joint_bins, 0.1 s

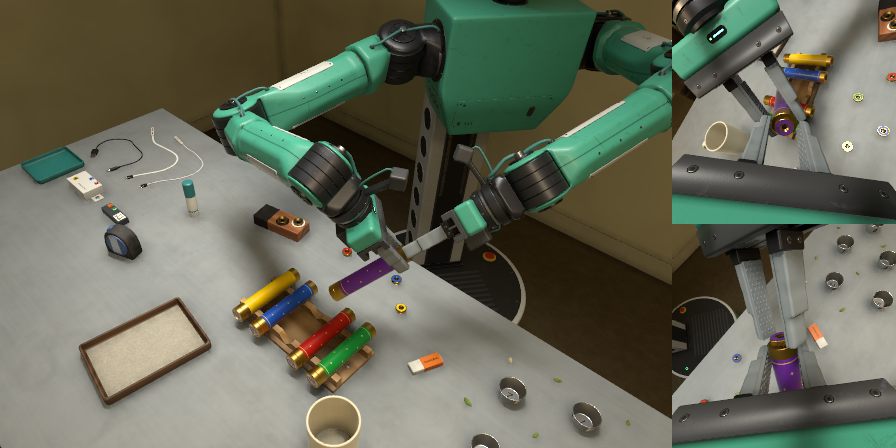R joints 66 65 -51 92 -68 88 -58, 598 -364 205, 6 60 -79, 100 -9 1, 29. L joints 104 -11 -109 60 -28 37 86, 600 -340 223, -8 -78 -62, -70 48 -53, 31. Torso joints 570. Camera 1181 -557 793, -75 11 -65, 14 99 1

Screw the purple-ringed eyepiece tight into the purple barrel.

128 128 128 128 128 128 128 1 128 127 127 125 131 131 135 62 128
